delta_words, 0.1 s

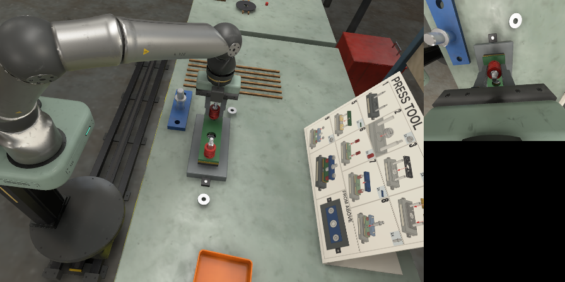R 60 556 538, 0 100 0, 100 0 -9, 29. Base. Camera 649, 7 79 61, 100 -9 0

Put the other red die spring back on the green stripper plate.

R down 12 tipaway 0 close 28 B500500500
